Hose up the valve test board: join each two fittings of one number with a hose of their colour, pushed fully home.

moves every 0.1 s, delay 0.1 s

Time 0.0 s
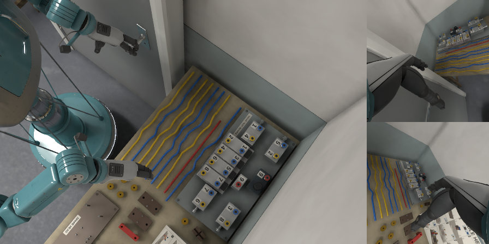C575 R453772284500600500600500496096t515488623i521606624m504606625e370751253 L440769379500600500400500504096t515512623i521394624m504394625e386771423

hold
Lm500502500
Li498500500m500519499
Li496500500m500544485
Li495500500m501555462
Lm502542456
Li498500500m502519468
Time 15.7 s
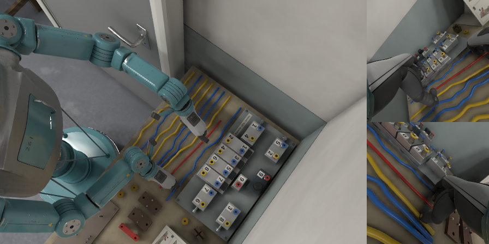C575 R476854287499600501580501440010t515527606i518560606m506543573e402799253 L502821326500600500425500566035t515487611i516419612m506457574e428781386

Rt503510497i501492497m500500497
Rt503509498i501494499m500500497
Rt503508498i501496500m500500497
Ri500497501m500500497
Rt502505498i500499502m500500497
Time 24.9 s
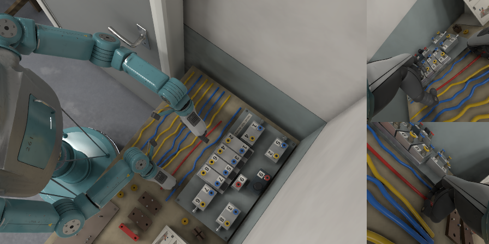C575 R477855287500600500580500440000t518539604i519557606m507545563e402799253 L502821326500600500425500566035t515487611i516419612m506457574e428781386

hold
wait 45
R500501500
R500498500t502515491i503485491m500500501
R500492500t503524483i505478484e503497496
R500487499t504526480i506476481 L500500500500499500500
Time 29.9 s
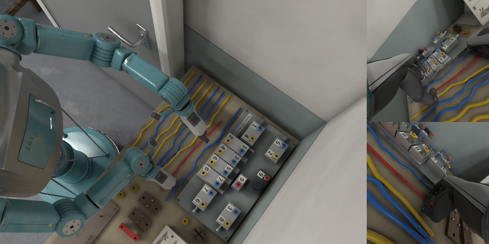C575 R477854287500600500580500440000t518539605i519556607m507545563e402799253 L502821326500600500425500566035t515487611i516419612m506457574e428781386

R498485497i506475480 L499498499500493503500t500499499i499500499
R495486495t505525480m500500499 L498496497500486506500i500501499
R493488493t505526480 L497496494500483507500t500496499i500504499m500500499
R492488491i506474478 L495500491500483507500t501498497i501502497m500500501
R491488488 L492504487500483508500t500497500i500503499m500499500
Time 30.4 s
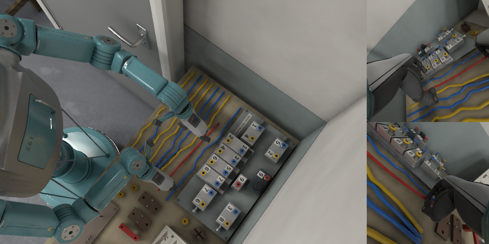C575 R475847284500600500580500440000t518541605i519556608m507545563e402799249 L501820324492600499414493551031t515485610i515421610m506457574e429781383

R487488485 L488508483500483508500t500490499i501509498m500500498
R481487479t505526478 L482515475500484507500t500498498i500502499m501500500
R475486472 L477522469501487505500t501494497i501506497m500500499
R470487466e478501462 L474526465501494502500t501505498i500499499m500500501
R467489462e475498458 L474528465500502499500t501499499i500501500
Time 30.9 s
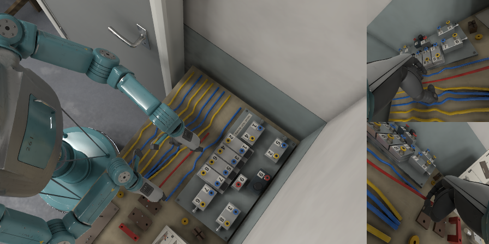C575 R465840273500600500580500440000t518541605i519556608m507545563e395800238 L492827312481598496405483526022t516479607i517428607m506456573e427783373

R465492461e471496458 L476527469500509496500t500499499i500503500
R465494462e468493460 L479524473500514494500t500499500i500502501
R467496463 L483520479499517493500i500501500
R469497465 L487517484499518492500t501495499i501506498m500500498
R471498467 L491514490500517492500t501498500i500501500m500500501
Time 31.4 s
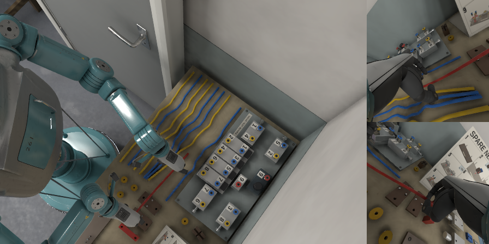C575 R447836253500600500580500440000t518541605i519556608m507545563e380797216 L481840297489599499411491545021t516479606i517430608m506456574e421790367

R472499469 L493511493500516493500t500497500i500502500m500500501
R476500473 L496508496500513495500i499498501
R481500479 L498505498500510496500
R489500488 L500503499499506497500
L500501500i500499500
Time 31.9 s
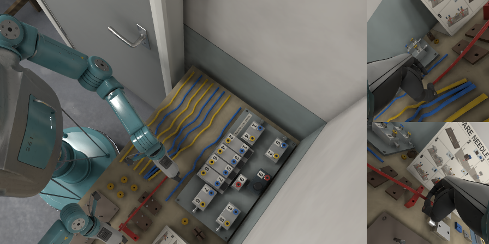C575 R434836240500600500580500440000t518541605i519556608m507545563e365789201 L479844295500600500424500565017t516475606i517431607m506456574e419792370

R500500499 Lt501500500
hold
hold
hold
hold
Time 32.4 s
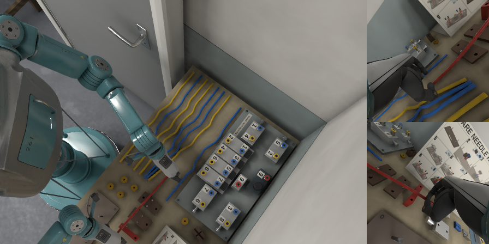C575 R434836239500600500580500439000t518541605i519556608m507545563e364787200 L479844295501600499425501566017t517475606i517430608m506456574e419793370

hold
hold
hold
hold
hold
hold
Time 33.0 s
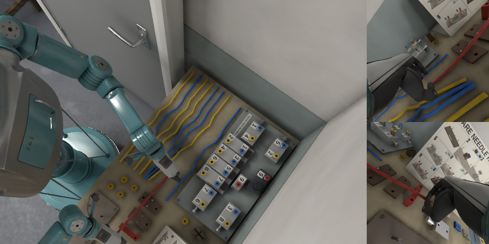C575 R434836239500600500580500439000t518541605i519556608m507545563e364788200 L479844295500600499425501566017t517475606i517430608m506456574e419793370

hold
hold
hold
hold
hold
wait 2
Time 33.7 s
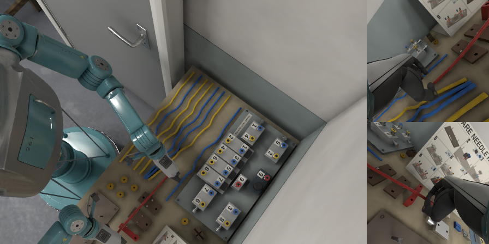C575 R434836239500600500580500439000t518541605i519556608m507545563e364788200 L479844295500600499425501566017t517475606i517430608m506456574e419793370

hold
hold
hold
hold
hold
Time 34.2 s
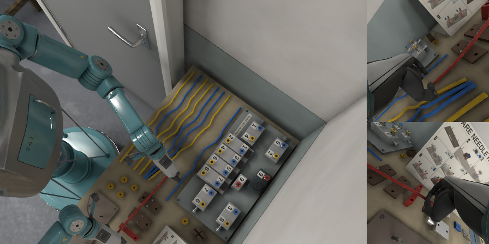C575 R434836239500600500580500439000t518541605i519556608m507545563e364788200 L479844295500600499425501566017t517475606i517430608m506456574e419793370

hold
hold
hold
hold
hold
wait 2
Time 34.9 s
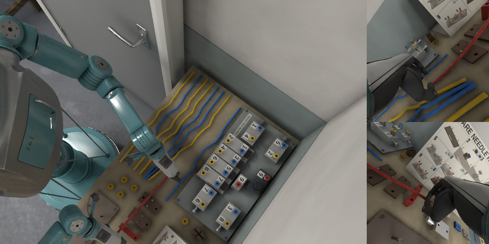C575 R434836239500600500580500439000t518541605i519556608m507545563e364788200 L479844295500600499425501566017t517475606i517430608m506456574e419793370

hold
hold
hold
hold
hold
hold
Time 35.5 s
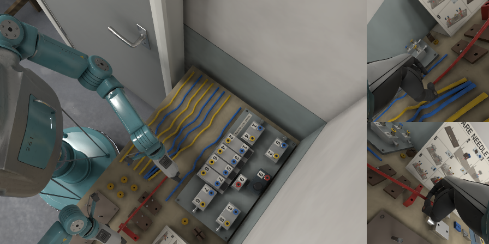C575 R434836239500600500580500439000t518541605i519556608m507545563e364788200 L479844295500600499425501566017t517475606i517430608m506456574e419793370

hold
hold
hold
hold
hold
hold
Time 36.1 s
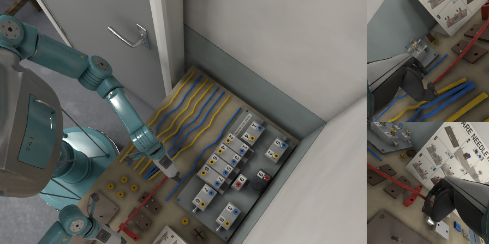C575 R434836239500600500580500439000t518541605i519556608m507545563e364788200 L479844295500600499425501566017t517475606i517430608m506456574e419793370

hold
hold
hold
hold
hold
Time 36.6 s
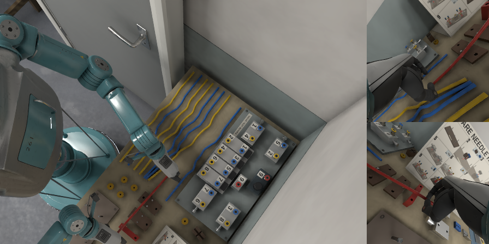C575 R434836239500600500580500439000t518541605i519556608m507545563e364788200 L479844295500600499425501566017t517475606i517430608m506456574e419793370

hold
hold
hold
hold
hold
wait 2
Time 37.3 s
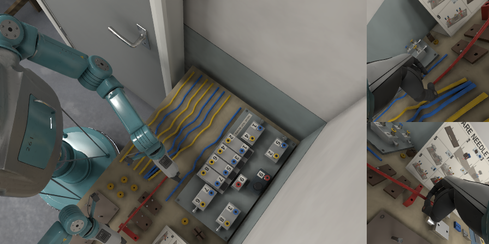C575 R434836239500600500580500439000t518541605i519556608m507545563e364788200 L479844295500600499425501566017t517475606i517430608m506456574e419793370

hold
hold
hold
hold
R499509497 L508504506
R498517494e496497497 L515506511
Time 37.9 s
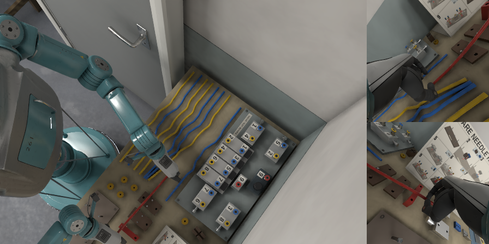C575 R434836239500600500580500439000t518541605i519556608m507545563e364788200 L479844295500600499425501566017t517475606i517430608m506456574e419793370

R499514495 L512505509
hold
hold
hold
L500500500
hold
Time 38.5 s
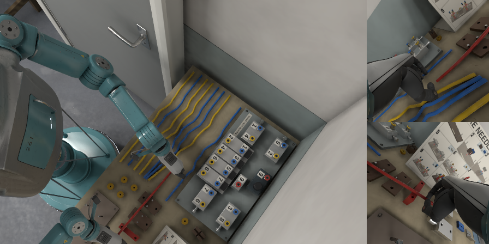C575 R434840238500600500580500439000t517541605i519556608m507545563e362787200 L483846298501600499425501566017t517475606i517430608m506456574e420792371

hold
hold
hold
hold
hold
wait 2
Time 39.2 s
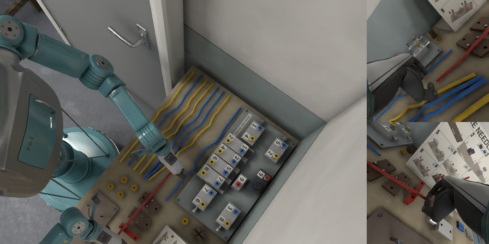C575 R434840238500600500580500439000t517541605i519556608m507545563e362787200 L483846298500600499425501566017t517475606i517430608m506456574e420792371

hold
hold
hold
hold
hold
hold
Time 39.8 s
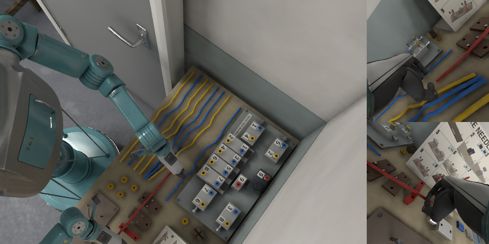C575 R434840238500600500580500439000t517541605i519556608m507545563e362787200 L483846298500600499425501566017t517475606i517430608m506456574e420792371

hold
hold
hold
hold
hold
L496501492
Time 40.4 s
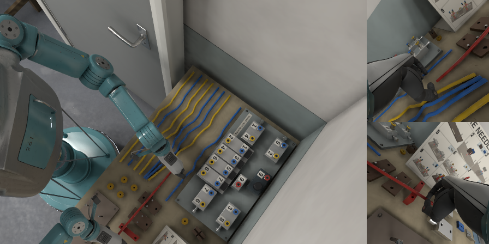C575 R434840238500600500580500439000t517541605i519556608m507545563e362787200 L483846298500600499425501566017t517475606i517430608m506456574e420792371

L492503485500499500500
L489505480501498500500e498499486
L489507480e500497486
L492509484500498500500e502496489
L495512490e502496493
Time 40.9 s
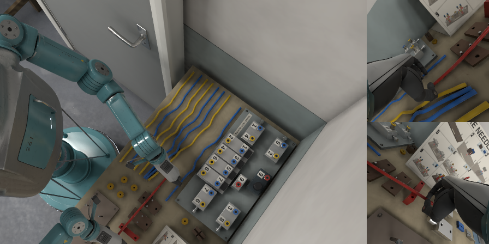C575 R434840237500600500580500439000t517541605i519556608m507545563e362787200 L479848290500600500424500564017t517475606i517430608m506456574e419791365

L498512495499498500500e502496495
L499512499t500497500i500503500e501497497
L500509500500500500500t500498500i500502500e502498498
L501505500t500495499i501504499m500500497e503497499
L501504500t500492497i501507497e503497499
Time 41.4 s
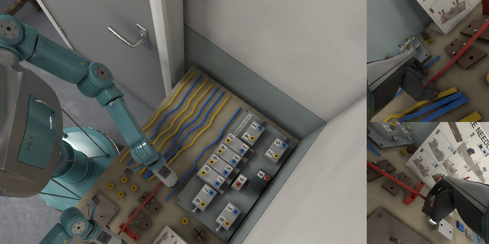C575 R434840238500600500580500439000t517541605i519556608m507545563e362787200 L477854288500600500422500563015t517475606i517432608m506456574e420789363

R500500499 L501505500t501491497i501507497m500500497e503497499
L501506500t501490497i501507498m500500497e503498499
Lt501491498i501505499m500500497e502498500
Lt501494499i501505499m500500497
Lt501495499i501505499m500500497
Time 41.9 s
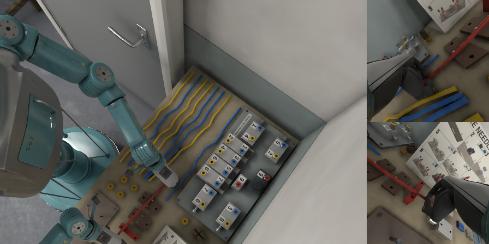C575 R433841237500600500580500439000t517541605i519556608m507545563e362787200 L478855287500600500422500563000t518464603i519441604m506456569e422787362

Lm500500497
Lt500496499i500505499m500500497
Lm500500497
L500502501t500495498i501506498e503498501
Rt505527478i506473477 Lt500493497i501507497m500499498
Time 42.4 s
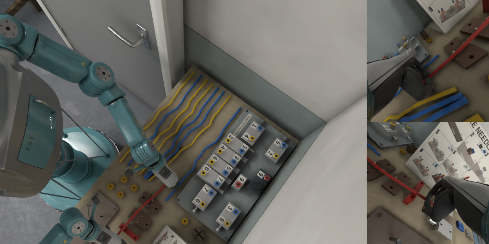C575 R433840237500600500580500439000t518541606i519556608m507545563e362787200 L478855287500600500422501563000t518462604i519443606m506456565e422787362

Rt505527477
Ri507472476 Li501508497m500499499
Lt501492497
hold
hold
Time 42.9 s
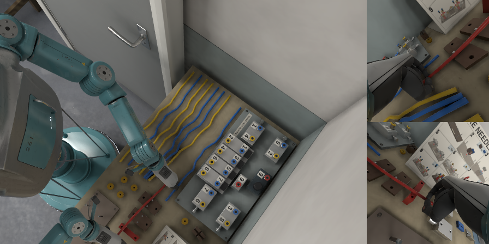C575 R433840237500600500580500439000t517541606i518557608m507545563e362787199 L478855287500600499422501563000t518461604i519443606m506455563e423787363

hold
hold
hold
hold
hold
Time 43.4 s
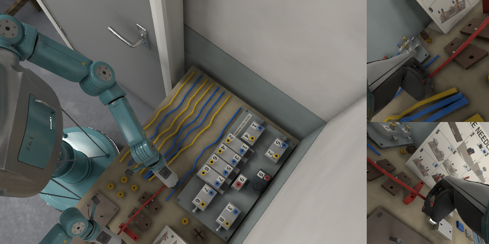C575 R433840237500600500580500439000t517541606i518557608m507545563e362787200 L478855287500600499422501563000t518461604i519443606m506455563e423787363

hold
hold
hold
L500501501
L500498501t502485491i503515491m500500501e504496502
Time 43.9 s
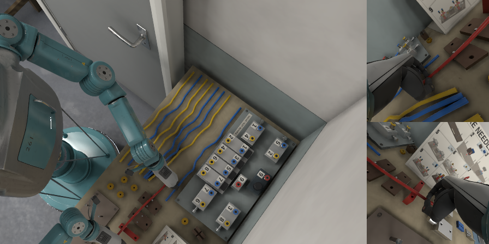C575 R433840237500600500580500439000t517541606i518557608m507545563e362787200 L478855287500600499422501563000t518461604i519443606m506455563e423787363

L500492501t503476483i505523483e508492505
R501498501 L501486501t504474481i506525481e508492506
R502493504502498499500 L501482501500499500500t504474481i506525480e506493507
R503487506505496499500 L502482502500497501500t505474480i506526479m500500499
R503486507510492498500 L503486503500495501500t505474479
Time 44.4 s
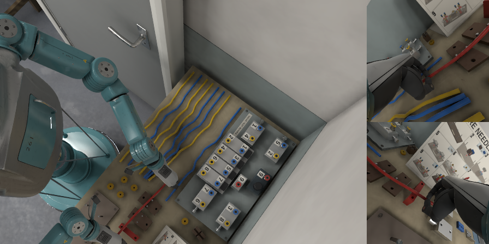C575 R434839238500600501580500440000t517541606i518557608m507545563e363786199 L478850288500600500422500562000t518459605i519443608m506455564e426784366

R503489507513490497500 L503491503500493501500
R504490507514488496500 L503493503499493502500
R505489508515488496500 L504494504499493502500
R505488509515488496500 L505494505499492502500
R505489510515488496500 L504494505499492502500
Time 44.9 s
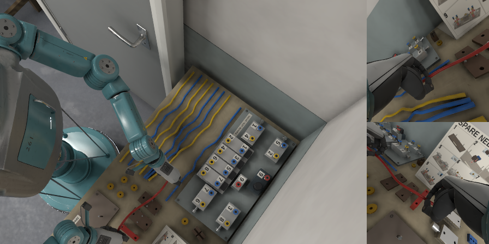C575 R436833243504597523590507457000t517541606i518556608m507545563e359775192 L480845289498600499415499553000t518459605i519443608m506455563e427783367

R506488511514488495500 L504494505498492502500
R507488512514489494500 L505495506498492502500i507527478
R508488513514489494500 L506495507498492503500
R508487515515488494500 L507495507497492503500
R509486516514488494500 L507495507496491503500
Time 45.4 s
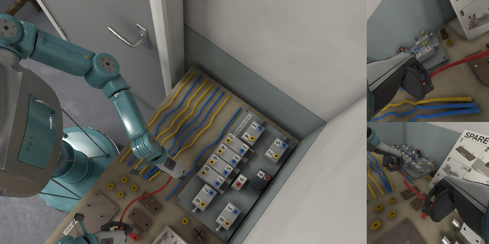C575 R439826250504588548597507479000t517541606i518556608m507545563e358766187 L482842292494600495408496540000t518459605i518443608m506455563e427783368

R510486518514489493500 L507495508496491503500
R511485520514489492500 L508495510496491503500
R512484522514489492500 L509495511495491503500
R514484524514490491500 L510495513493490503500
R515483526514491491500 L511494514491489502500
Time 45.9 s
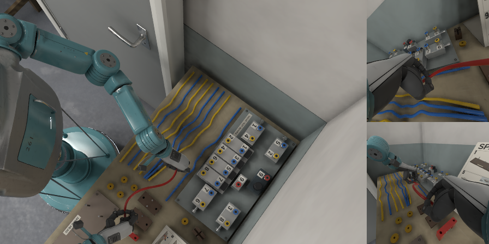C575 R445818260502572569600496500000t517541606i518556608m507545563e363764187 L486839297490598486403493525000t518459605i518443608m506455563e427783371

R517482530514492490500e511529514 L512494516490489502500
R518481534514493489500e508542522 L513494518489488503500
R519482536514496490500 L515494520487488502500
R520483537512498491500 L516494520486488501500
R521485537511501492500 L516494521485488500500e494506521
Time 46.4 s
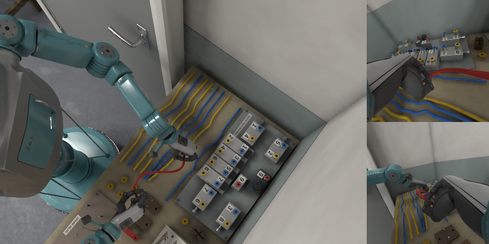C575 R454808277504552585597477510000t517541606i518557608m507545563e370779195 L493835305490593465400492506000t518459605i518443608m506455563e426785380

R520488535509503494500 L515494521485488499500e493506521
R518492531507505496500 L513496519487490498500
R515493527506506497500e526496507 L512496516489492498500
R514494525506506498500e536480500 L511497515489492498500
R516496526506508499500 L512496516487491496500
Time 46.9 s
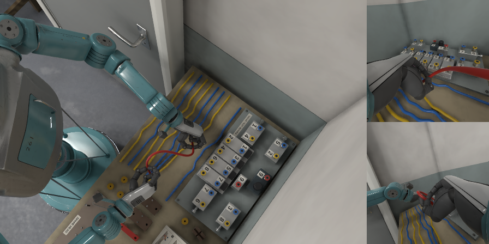C575 R465802295513538592594467500000t517541606i518557608m507545563e381787205 L501832314501581442401493489000t518459605i518443608m506455563e422788389

R520501526505511501500 L514496519486489495500
R520504529505512503500 L515495521486488495500
R519506529505513504500 L515494521486489494500
R520509527505514506500 L516494521487489493500
R520512527505515507500 L516494521487488493500
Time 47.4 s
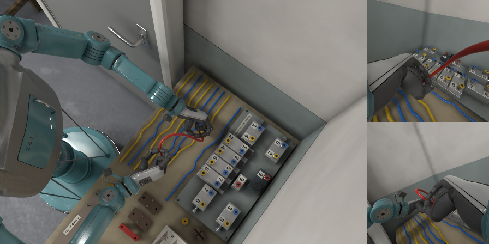C575 R475801309530529591593470479000t517541606i518557608m507545563e399782213 L509829323519564425404496472000t518459605i518443608m506455563e416793393

R520515526505515508500 L516494520487488493500
R520519524505515510500 L516494520488488492500
R520522522504515511500 L516493520489488492500
R520525520504515511500 L516493520489488492500
R518526516504513510500 L514493518491489493500
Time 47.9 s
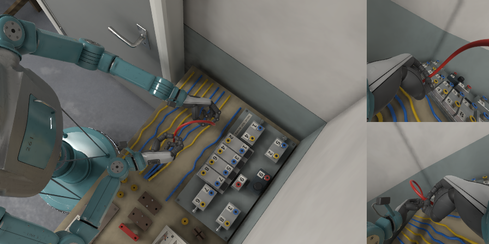C575 R487810322549527583587488452000t517541606i518557608m507545563e407789233 L518824334543542420412499452000t518459605i518443608m506455563e410799390

R514523512503510508500 L511495514493491495500
R508513506501506505500 L507497507
R503504502
L500499500
hold
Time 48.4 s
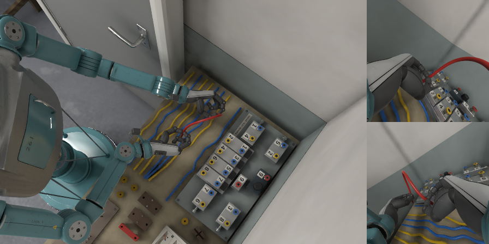C575 R493819327558530576580500439000t517541606i518557608m507545563e408793247 L524822340555530422418500442000t518459605i518443608m506455563e409801384

hold
hold
hold
hold
hold
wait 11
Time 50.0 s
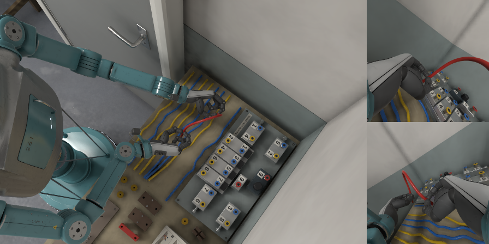C575 R493819327558530576580500440000t517541606i518557608m507545563e408793247 L524822340555530422418500442000t518459605i518443608m506455563e409801384

hold
hold
hold
hold
B505500497
B516498489
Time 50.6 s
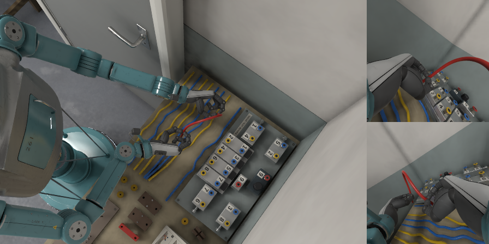C575 R493819327558530576580500439000t517541606i518557608m507545563e408793247 L524821340555530422418500442000t518459605i518443608m506455563e409801384

B531495480
L503502499500500500500 B544492472
B553490466
B557490463
L500500499 B556490463
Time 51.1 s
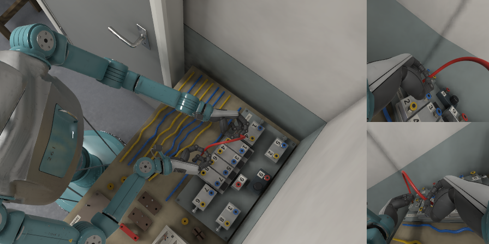C575 R515819307565530570573500432000t517541606i518557608m507545563e420793237 L546821317547530417413500450000t518459605i518443608m506455563e432801374

B552491466
B543492471
B532494479
B517497488
hold
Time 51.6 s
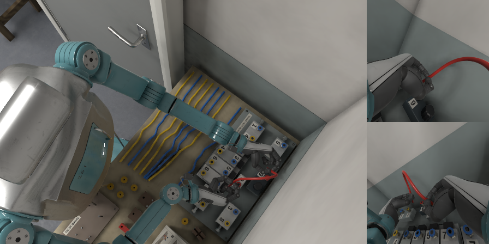C575 R536819282572530563566500425000t517541606i518557608m507545563e435793222 L568822288538530412408500460000t518459605i518443608m506455563e463801356

hold
hold
hold
hold
hold
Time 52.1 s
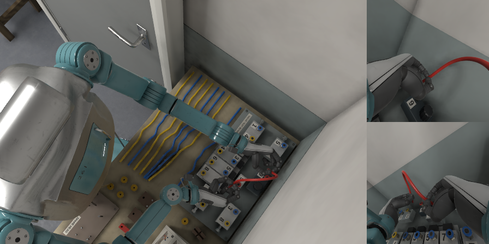C575 R536819282572530562565500424000t517541606i518557608m507545563e436793221 L568822288538530412408500460000t518459605i518443608m506455563e464801355

hold
hold
hold
hold
hold
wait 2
